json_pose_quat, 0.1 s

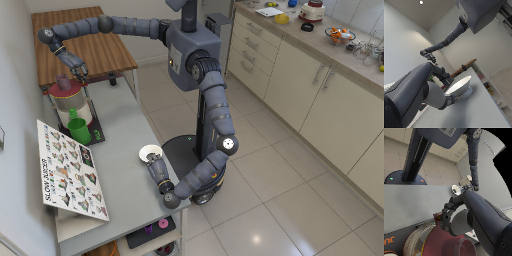R 565 -146 1028, 0 4 -100, -72 70 3, 18, tips 15 28 124, 25 59 125, 6 62 125, -10 43 55, -22 42 51. L 364 340 803, 0 -81 -59, 0 59 -81, 30, tips 15 -24 124, 23 -69 126, 6 -69 125, -10 -40 66, -21 -39 60. Base. Camera 560 1033 1718, -34 -63 -69, -90 44 4
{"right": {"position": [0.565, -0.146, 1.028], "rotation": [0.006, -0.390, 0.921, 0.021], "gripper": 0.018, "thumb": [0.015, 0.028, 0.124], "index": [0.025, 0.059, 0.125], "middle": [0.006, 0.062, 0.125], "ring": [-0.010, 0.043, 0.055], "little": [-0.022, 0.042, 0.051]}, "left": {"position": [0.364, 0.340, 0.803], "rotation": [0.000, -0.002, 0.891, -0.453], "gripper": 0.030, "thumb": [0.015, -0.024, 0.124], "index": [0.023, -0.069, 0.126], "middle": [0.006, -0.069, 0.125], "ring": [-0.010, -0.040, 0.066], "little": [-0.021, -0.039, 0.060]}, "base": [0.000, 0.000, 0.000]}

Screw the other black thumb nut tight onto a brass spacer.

{"right": {"position": [0.564, -0.146, 1.027], "rotation": [0.006, -0.390, 0.921, 0.020], "gripper": 0.003, "thumb": [0.019, 0.046, 0.119], "index": [0.022, 0.047, 0.120], "middle": [0.006, 0.058, 0.123], "ring": [-0.010, 0.044, 0.055]}, "left": {"middle": [0.006, -0.070, 0.125]}}
